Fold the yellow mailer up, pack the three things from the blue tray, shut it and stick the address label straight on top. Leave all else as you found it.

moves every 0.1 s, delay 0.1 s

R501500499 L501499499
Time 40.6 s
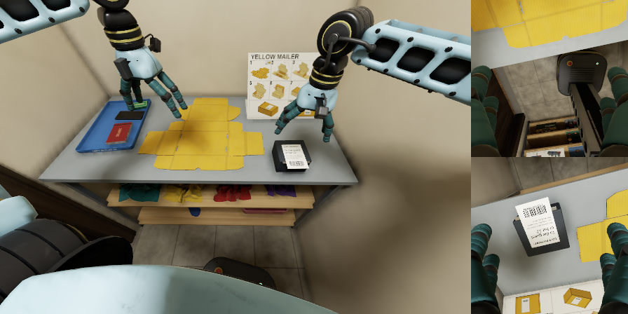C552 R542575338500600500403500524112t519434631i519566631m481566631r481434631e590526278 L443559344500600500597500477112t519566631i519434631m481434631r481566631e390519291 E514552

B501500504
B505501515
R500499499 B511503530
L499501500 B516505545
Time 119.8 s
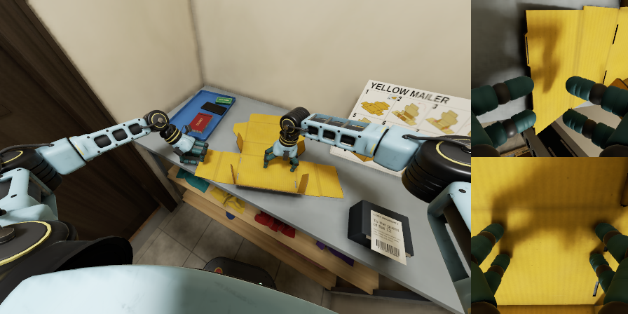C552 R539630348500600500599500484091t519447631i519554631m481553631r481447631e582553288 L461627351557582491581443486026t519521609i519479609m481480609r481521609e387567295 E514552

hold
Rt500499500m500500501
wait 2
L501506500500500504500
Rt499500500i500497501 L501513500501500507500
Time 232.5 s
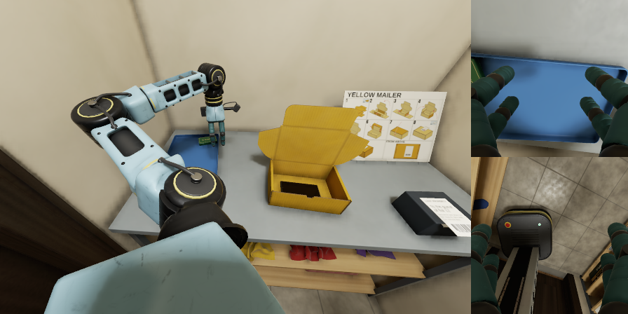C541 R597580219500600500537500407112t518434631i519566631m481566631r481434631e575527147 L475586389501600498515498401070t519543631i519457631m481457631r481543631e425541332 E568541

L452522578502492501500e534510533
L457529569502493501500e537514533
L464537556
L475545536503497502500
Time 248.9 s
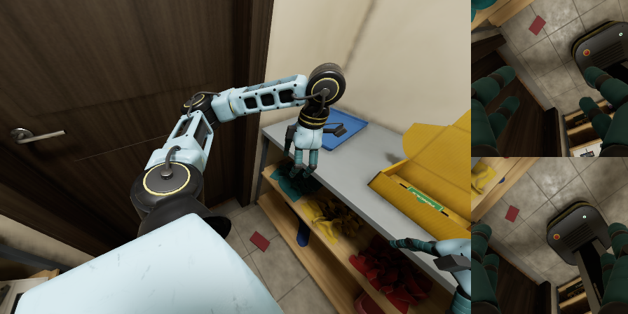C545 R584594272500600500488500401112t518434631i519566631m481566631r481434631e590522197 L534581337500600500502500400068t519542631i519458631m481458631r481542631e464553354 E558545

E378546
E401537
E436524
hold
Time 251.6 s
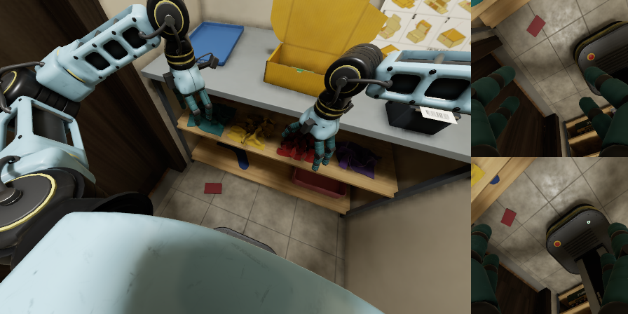C558 R545592320500600500548500412112t518434631i519566631m481566631r481434631e594519264 L465579344500600500560500420068t519542631i519458631m481458631r481542631e399550316 E522558

R500528499e500528501 L500527499e501528500
R500527499e500527501 L500526499e500527500
R500525499e500526500 L500525498e501526500
R500525499e500527500 L500525498e501526501
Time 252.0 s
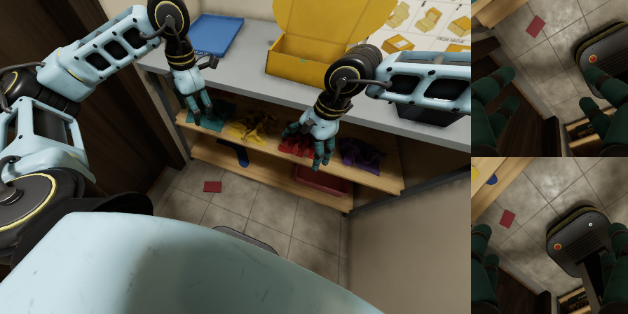C558 R545593320500600500548500412112t518434631i519566631m481566631r481434631e594521264 L465579344500600500560500420068t519542631i519458631m481458631r481542631e399551317 E522558

R500525499e500528500 L500526499e501527501
R500526499e500529500 L500526499e501528501
R501529499e500530500 L500528499e501529501
R501529499e500530500 L501529499e501530501
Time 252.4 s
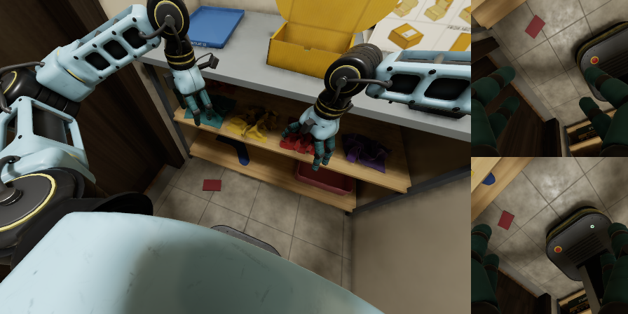C558 R544592320500600500548500412112t518434631i519566631m481566631r481434631e594519264 L465579344500600500560500420068t519542631i519458631m481458631r481542631e399550317 E522558

R501531499e500531501 L501530499e501530501
R500530499e500530501 L501529499e501530501
R500527499e500529501 L500527499e501529501
R500526499e500528500 L500526499e501528501
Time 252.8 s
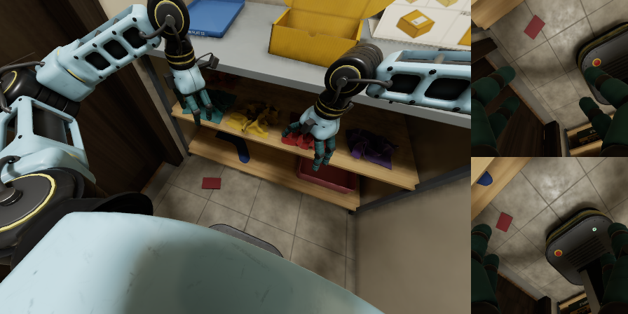C558 R545592320500600500548500412112t518434631i519566631m481566631r481434631e594520264 L465579344500600500560500420068t519542631i519458631m481458631r481542631e399550317 E522558

R500527499e500528500 L500528499e500528500
R500528499e500529500 L500528499e500528500
R500530499e500530501 L500529499e500529500
R500528499e500529501 L500528499e501529501
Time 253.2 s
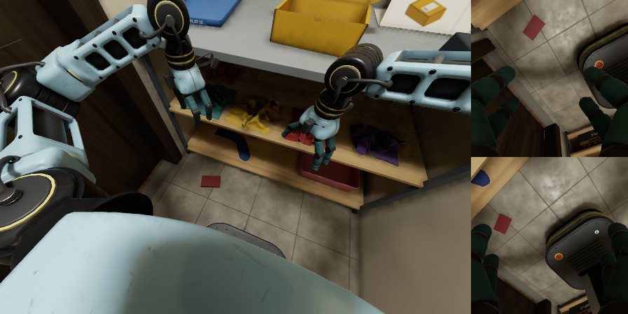C558 R545592320500600500548500412112t518434631i519566631m481566631r481434631e594519264 L465579344500600500560500420068t519542631i519458631m481458631r481542631e399550317 E522558

R500527499e500528500 L500527499e501528501
R500527499e500528500 L500527499e501528501
R501526499e500528500 L500526499e501528501
R501527499e500528500 L500526499e501528501
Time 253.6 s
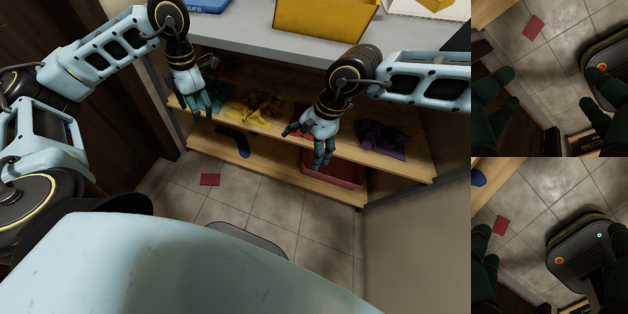C558 R544592320500600500548500412112t518434631i519566631m481566631r481434631e594521264 L465579344500600500560500420068t519542631i519458631m481458631r481542631e399551317 E522558

R501527499e500528500 L501526499e501528501
R500528499e500529501 L501528499e501528501
R500527499e500528501 L501527499e501528501
R500526499e500527501 L500526499e501527501
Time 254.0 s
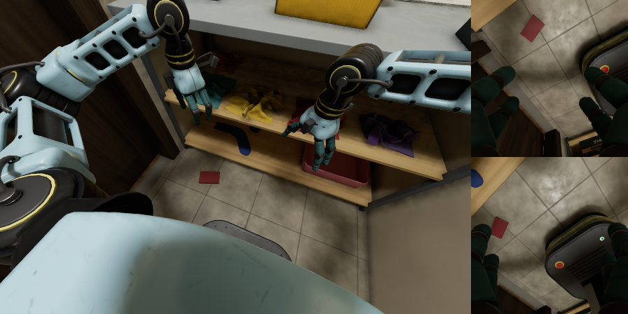C558 R545592320500600500548500412112t518434631i519566631m481566631r481434631e594521264 L465579344500600500560500420068t519542631i519458631m481458631r481542631e399551317 E522558

R500525499e499526500 L500525499e501526500
R500527499e499528500 L500527499e500528500
R500529499e499530500 L500528499e501529500
R500528500e500531500 L500528499e501531501
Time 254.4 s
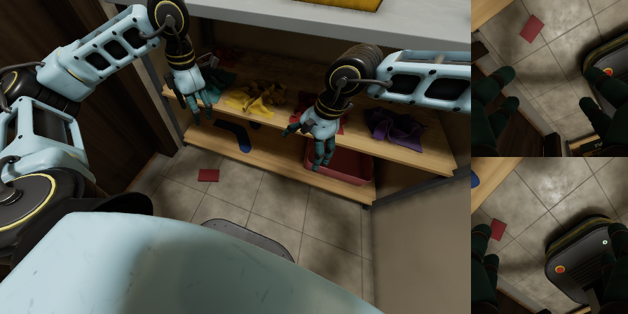C558 R544592320500600500548500412112t518434631i519566631m481566631r481434631e594520264 L465579344500600500560500420068t519542631i519458631m481458631r481542631e399551317 E522558

R500525500e500530500 L500525499e502529501
R500521499e500526499 L500521499e502526502
R501517499e500520499 L500516499e502520501
R501512499e500514500 L501512499e501514501
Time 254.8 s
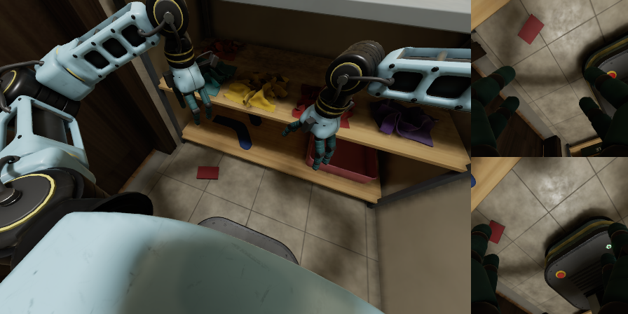C558 R544591321500600500548500412112t518434631i519566631m481566631r481434631e594519264 L465578344500600500560500420068t519542631i519458631m481458631r481542631e399550317 E522558

Le501509501
R500504499
R500502499
L500500500
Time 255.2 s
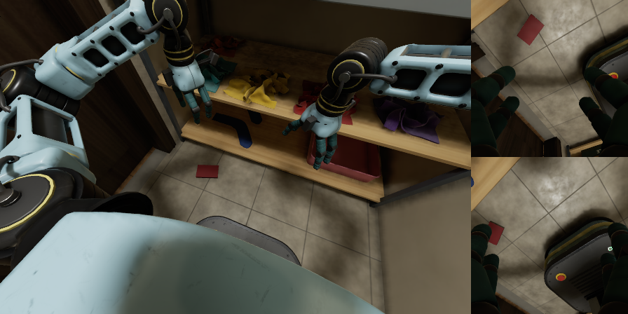C558 R545590320500600500548500412112t518434631i519566631m481566631r481434631e594519264 L465577344500600500560500420068t519542631i519458631m481458631r481542631e399549317 E522558

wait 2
L500500499
hold
R500502499 L500502499
R500508499e500508501 L500508499e500508500
R500516499e500516501 L500516499e501516500
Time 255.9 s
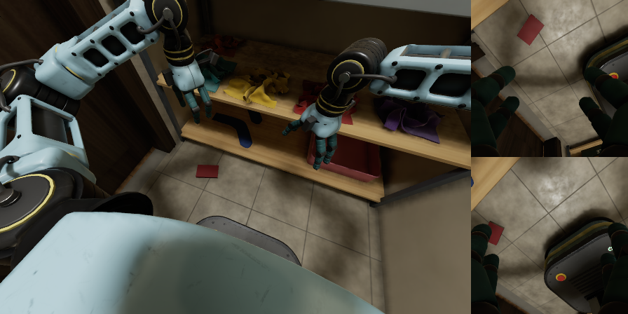C558 R544590320500600500548500412112t518434631i519566631m481566631r481434631e594519264 L465577344500600500560500420068t519542631i519458631m481458631r481542631e399549317 E522558

R500525500e500524501 L500524499e500524500
R501532500e500529502 L500532500e499528500
R501531500e500529501 L500531500e500528500
R500531499e500530501 L500531499e500529500
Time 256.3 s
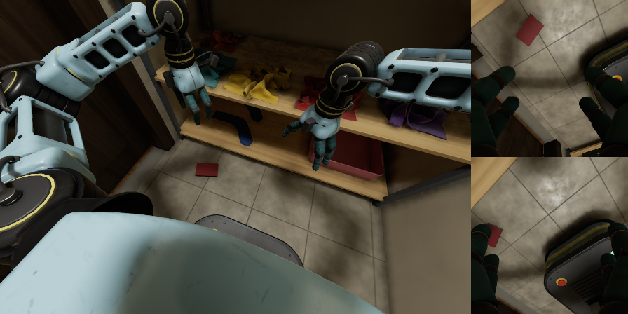C558 R545592321500600500548500412112t518434631i519566631m481566631r481434631e594518264 L465579344500600500560500420068t519542631i519458631m481458631r481542631e399549317 E522558

R500529499e500529500 L500528499e500529500
R500529499e500530500 L500528499e501529500
R500529500e500530501 L500529499e501530501
R500527500e500529500 L500527499e501529501
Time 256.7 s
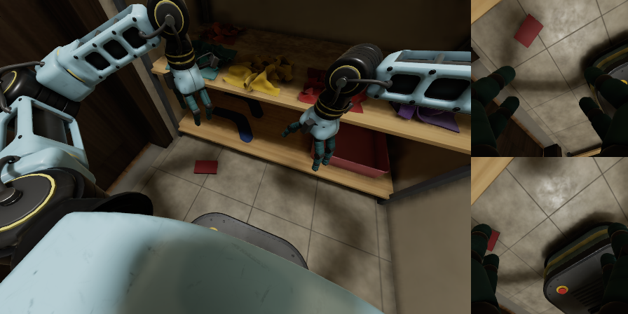C558 R545592320500600500548500412112t518434631i519566631m481566631r481434631e594518264 L465579344500600500560500420068t519542631i519458631m481458631r481542631e399549317 E522558

R500528500e500530501 L500528499e501529501
R500527499e500529500 L500527499e501528501
R500528499e500529500 L501528500e501529501
R500526499e500528500 L501526500e501528501
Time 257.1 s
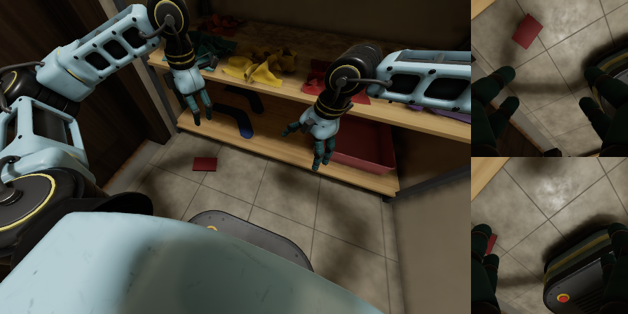C558 R545592321500600500548500412112t518434631i519566631m481566631r481434631e594519264 L465579344500600500560500420068t519542631i519458631m481458631r481542631e399550317 E522558

R500520499e500525499 L500520500e502526502
R500512500 L500512499
L500505499
hold
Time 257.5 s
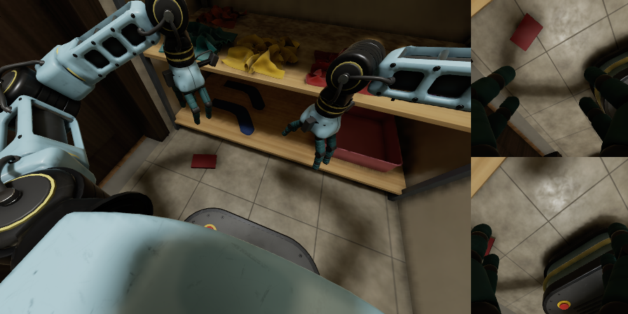C558 R544591321500600500548500412112t518434631i519566631m481566631r481434631e594519264 L465578344500600500560500420068t519542631i519458631m481458631r481542631e399549317 E522558

R501501499
hold
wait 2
L497516504500504500500t500505500i500494500m500494500r500506500
L494534509500509500500t500517500i500482500m500483500r500518500
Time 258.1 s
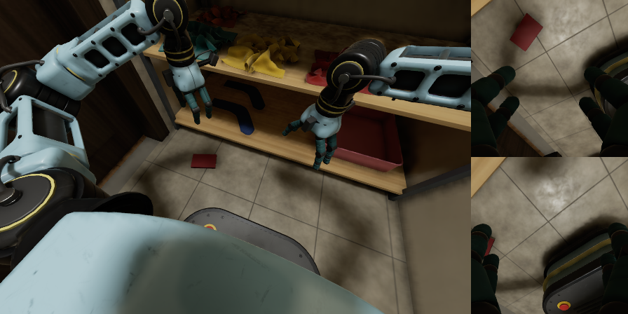C558 R545591321500600500548500412112t518434631i519566631m481566631r481434631e594519264 L465578344500600500560500420068t519542631i519458631m481458631r481542631e399550317 E522558

L490556515500515500500t500519500i500481500m500481500r500519500
L487571519500519500500t500513500
L485581522501522500500
L484587523501523500500
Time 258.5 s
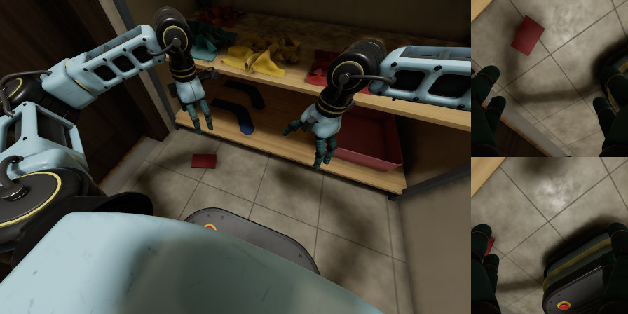C558 R545591321500600500548500412112t518434631i519566631m481566631r481434631e594519264 L463594349500600499548499412106t519562631i519440631m481439631r481560631e396555314 E522558

L484589523501524500500
L483590523501524500500
L483591524501524499500
L483591523501524499500
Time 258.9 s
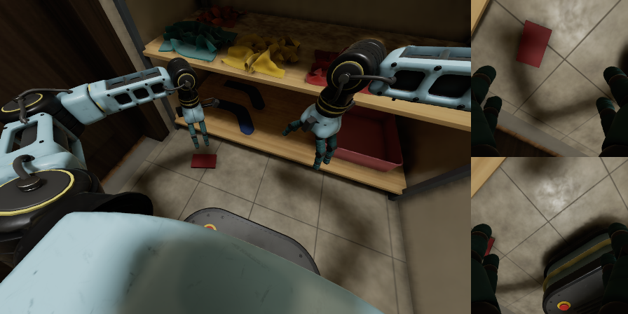C558 R545591320500600500548500412112t518434631i519566631m481566631r481434631e594519264 L458622356500600499525499403108t519562631i519438631m481438631r481562631e396562313 E522558

L484588522502522499500
L486585518502519500500e518524507
L490579513502514500500e520526506
L493573508502509500500e522527506
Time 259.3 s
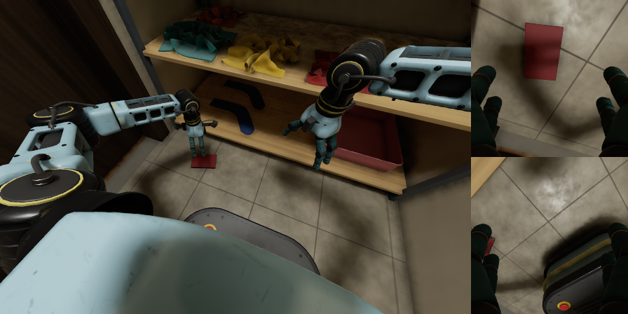C558 R545591320500600500548500412112t518434631i519566631m481566631r481434631e594519264 L454646362500600498504498400108t519562631i519438631m481438631r481562631e400568314 E522558

L496565504e521526503
L498556501
L500539500
hold
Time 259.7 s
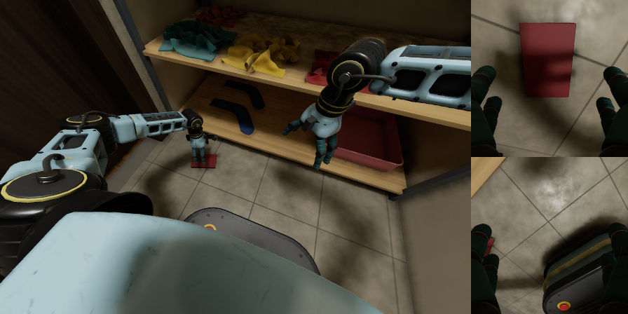C558 R545590320500600500548500412112t518434631i519566631m481566631r481434631e594519264 L452667364500600499497499400108t519562631i519438631m481438631r481562631e406575316 E522558

hold
L500502500
hold
hold
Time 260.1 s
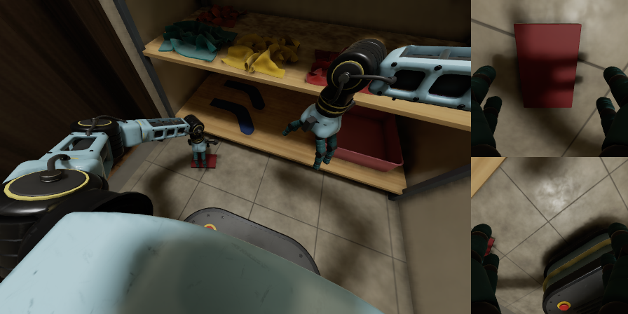C558 R545591320500600500548500412112t518434631i519566631m481566631r481434631e594519264 L452672364500600500496500400108t519562631i519438631m481438631r481562631e408578316 E522558

hold
hold
hold
L500499501
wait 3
L497513501t500495500i500505500m500505500r500495500
L495526502t500493502i500511503m500511503r500489503
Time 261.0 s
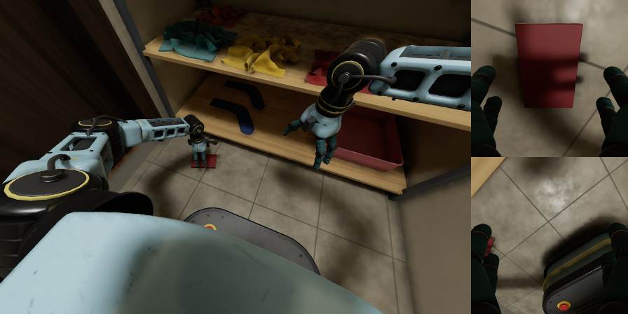C558 R545591320500600500548500412112t518434631i519566631m481566631r481434631e594519264 L452672365500600500496500400107t519562631i519439631m481438631r481562631e409578316 E522558

L495535501t500497500i500504500m500504500r500496500
L496535500t500491501i500513502m500513502r500486502
L498529500t500501499i500497499m500497499r500502499
L499523500t500492501i500511501m500512501r500488501
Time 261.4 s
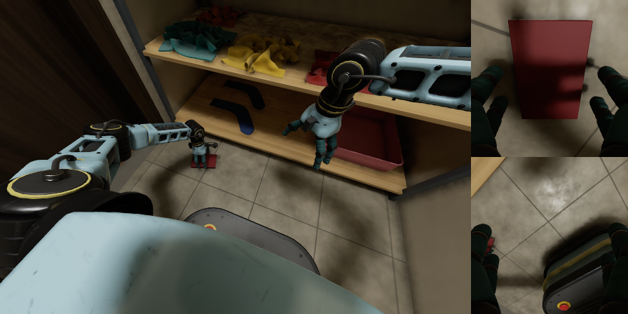C558 R545591320500600500548500412112t518434631i519566631m481566631r481434631e594519264 L451681365500600499497499400092t519555632i519447633m481446632r481553632e413582316 E522558

L500516500t500504499i500494498m500494498r500507498
L500511500
Li500492498r500509498
Lr500504499
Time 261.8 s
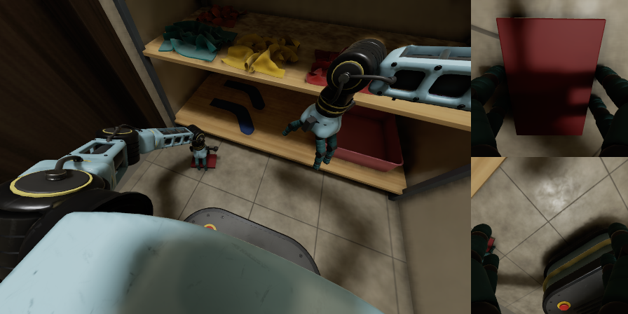C558 R545591320500600500548500412112t518434631i519566631m481566631r481434631e594519264 L451687365500600500497500400092t519555632i519447632m481447632r481554632e417585315 E522558

Lm500495499
Li500499500m500494499
hold
Lt500501500m500493499
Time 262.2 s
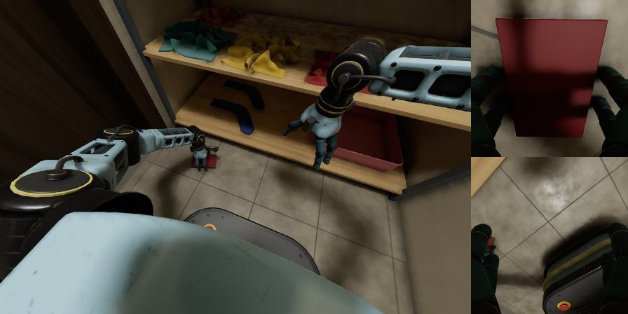C558 R545591321500600500548500412112t518434631i519566631m481566631r481434631e594519264 L451688366500600500497500400098t519557631i519443631m481445631r481557631e417586316 E522558

Lt500495500i500505500m500502500r500495500
L500500499m500504500
L500498499t500495500i500505500m500505500r500494500
Lt500494500i500506500m500506500r500494500
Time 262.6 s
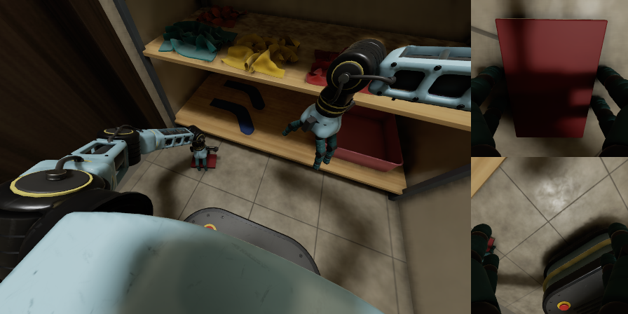C558 R545591321500600500548500412112t518434631i519566631m481566631r481434631e594519264 L451688366500600500497500400093t519554631i519445631m481444631r481555631e417586315 E522558

Lt500494500i500506500m500506500r500494500
L500498500t500494500i500506500m500506500r500494500
Lt500499500i500506500m500506500r500494500
Lt500499500i500502500m500502500r500498500
Lt500490501i500515501m500514501r500485501
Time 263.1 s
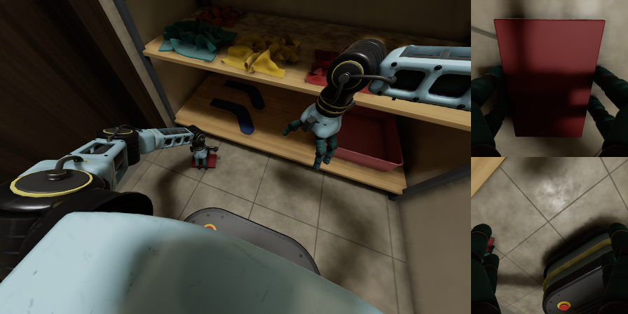C558 R545591320500600500548500412112t518434631i519566631m481566631r481434631e594519264 L451688365500600500496500400080t519548631i519451631m481451631r481548631e417585315 E522558

Lt500480500i500528499m500528499r500472499
Lt500474498i500538496m500538496r500462495
Li500538495
Lm500537495
R502500498500499500500 L500496500
R512502492500495500500 L499484500
R526504484500490500500 L499470500
R540506475500484500500 L500457500
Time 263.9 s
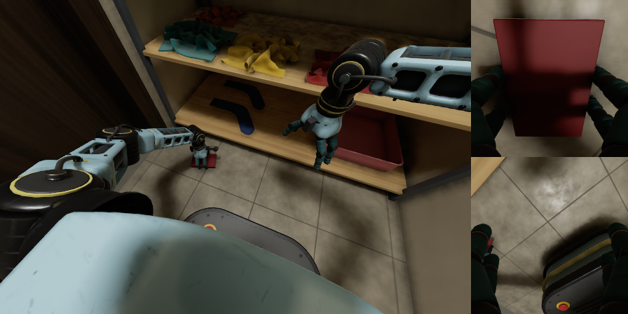C558 R545591320500600500549500413112t518434631i519566631m481566631r481434631e594519263 L451687365500600500496500400079t519546631i519452631m481452631r481547631e416585315 E522558

R550507469500480500500 L500449500
R556508466500478500500 L502445498
R559509464500477500500e536515448 L505442496500501500500
R560509464499477500500 L512441493499502500500
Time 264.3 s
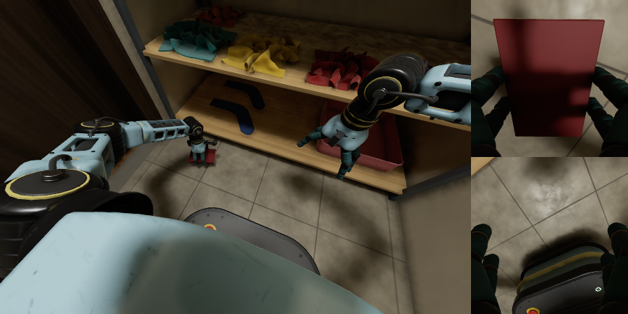C558 R559593312500600501565501424112t518434631i519566631m481566631r481434631e605522252 L451673365500600501496501400079t519546631i519452631m481452631r481546631e408578315 E522558

R560509463499476500500 L519441489499503500500
R560509463499476499500 L528443483499504500500
R558509464499477499500 L535446478499506500500
R554509467500479499500 L541449473499507500500
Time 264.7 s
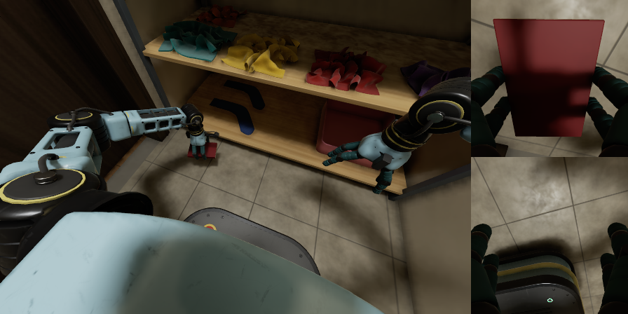C558 R577596301499600501582501442112t518434631i519566631m481566631r481434631e615528235 L455655363500600500494501400079t519546631i519452631m481452631r481546631e403571315 E522558

R547508471499481499500 L545451472500507500500
R533505479499487499500 L547452470500508500500
L548453470500508500500
R508501494 L548453470499508500500
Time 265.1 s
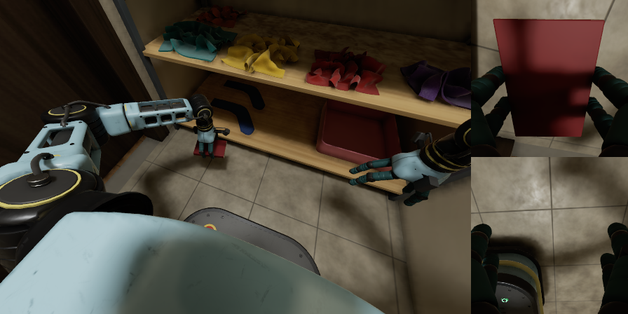C558 R592598292499600500592501460112t518434631i519566631m481566631r481434631e619536220 L468640354500600501487501401079t519546631i519452631m481452631r481546631e403568317 E522558

L548453470499508500500
R501500499 L548453469499508500500
R500500500500500500500 L548453469499508500500
L548453469500508500500
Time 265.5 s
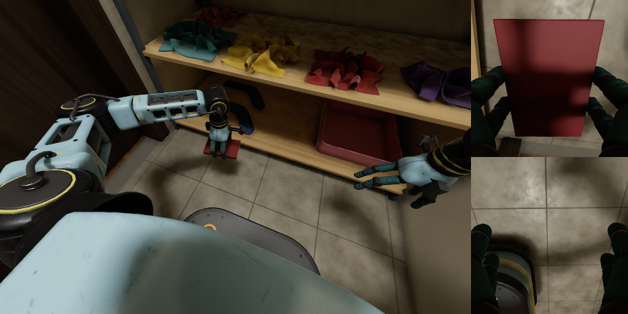C558 R594598291500600500593500462112t518434631i519566631m481566631r481434631e619537219 L483626345500600500478500402079t519546631i519452631m481452631r481546631e410567322 E522558

L548453469500508500500
L548453469500508500500
L547454470500508500500
L544457472499507500500e546482513
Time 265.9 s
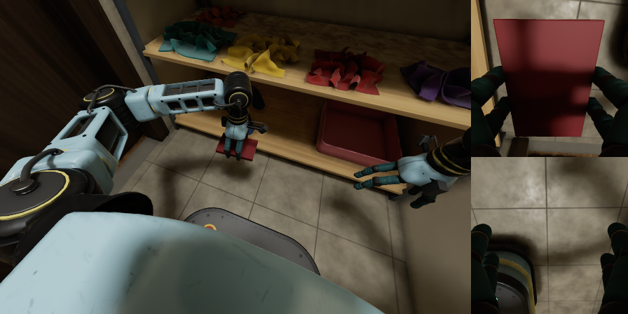C558 R594599291500600500593500462112t518434631i519566631m481566631r481434631e619537219 L498612336500600500470500405079t519546631i519452631m481452631r481546631e422565327 E522558

L538462475499506500500e540474511
L526473482500504500500e528478507
Le514484504
hold
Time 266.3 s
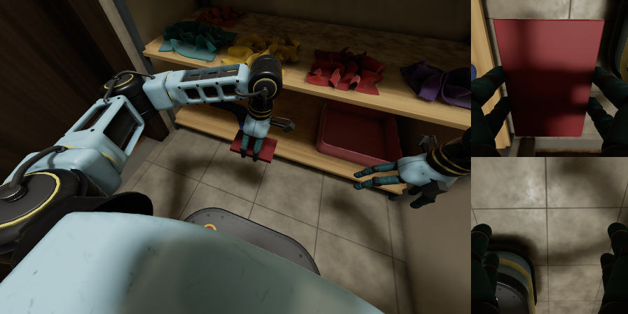C558 R594599291500600500593500462112t518434631i519566631m481566631r481434631e619537219 L510600328500600500464500407079t519546631i519452631m481452631r481546631e435558331 E522558

hold
hold
L500499500
hold
hold
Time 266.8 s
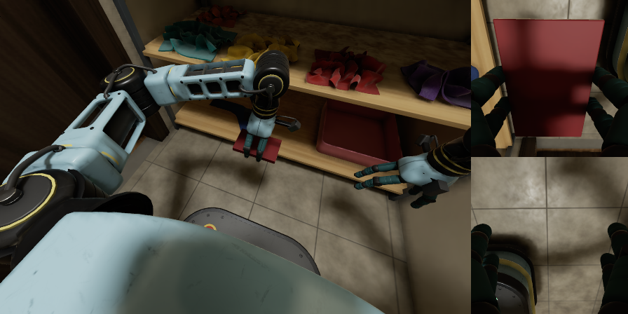C558 R594598291500600500593500462112t518434631i519566631m481566631r481434631e619537219 L512598327500600500463500407079t519546631i519452631m481452631r481546631e437556331 E522558

R499499500
Re499495502
hold
hold
R499499500
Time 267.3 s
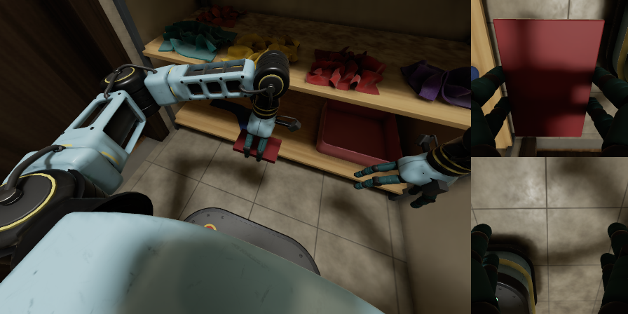C558 R594598291500600500593500462112t518434631i519566631m481566631r481434631e618536219 L512598327500600500463500407079t519546631i519452631m481452631r481546631e437556331 E522558

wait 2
R500498500
R500496500 L500496499
R500492500e500494500 L500492499e500494500
R500488500e500489500 L500488500e500489500
